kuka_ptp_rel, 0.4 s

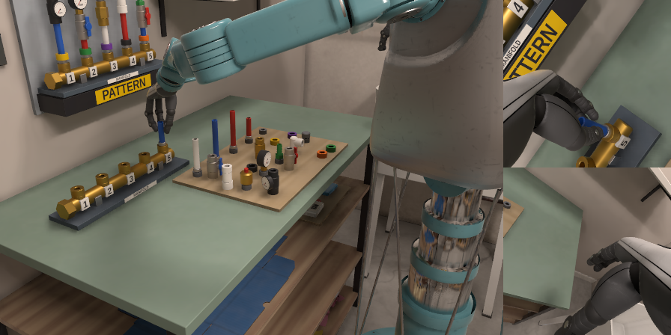R joints 17 39 3 144 39 -110 31, 378 -293 261, 0 0 -100, 100 0 0, 96, tips 15 -12 123, 21 106 124, 4 106 125. L joints 65 47 -73 73 46 -50 41, 613 357 116, 0 5 -100, -100 -9 -1, 12, tips 15 -32 124, 22 -56 124, 3 -61 125. Torso joints 376. Base. Camera -410 901 529, 70 -57 -42, -64 -77 -1

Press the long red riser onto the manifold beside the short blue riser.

R: PTP_REL {A1 -0.16, A2 -0.03, A3 -0.09, A4 -0.11, A5 -0.17, A6 0.21, A7 -0.07}
L: PTP_REL {A1 3.83, A2 0.07, A3 0.48, A4 13.82, A5 -2.11, A6 -12.28, A7 9.54}
L: GRIP(23.8)
L: SET_thumb({thumb_x -0.1, thumb_y 2.8, thumb_z 0.0})
L: SET_index({index_x 0.0, index_y -6.2, index_z 0.1})
L: SET_middle({middle_x 1.0, middle_y -3.3, middle_z 0.0})
SET_torso({t1 0.9})
